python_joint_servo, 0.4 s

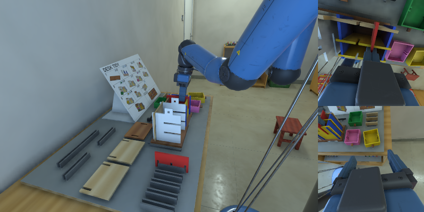R joints 79 -5 112 52 -107 -82, 304 -473 1000, 72 26 -64, 34 -94 1, 94. L joints -46 27 74 -4 -98 55, 460 -152 947, 9 2 -100, 17 -98 0, 5. Torso joints 785. Base. Camera 188 583 1267, 43 -80 -42, -89 -46 -4
right.servo_j([1.373, -0.083, 1.956, 0.915, -1.872, -1.433])
right.gripper.move(0.094)
left.servo_j([-0.800, 0.476, 1.293, -0.073, -1.719, 0.963])
left.gripper.move(0.005)
torso.move(0.785)
base.move(0.000, 0.000, 0.000)

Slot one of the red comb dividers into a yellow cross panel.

right.servo_j([1.372, -0.082, 1.955, 0.915, -1.871, -1.432])
left.servo_j([-0.800, 0.475, 1.257, -0.072, -1.681, 0.966])
left.gripper.move(0.000)
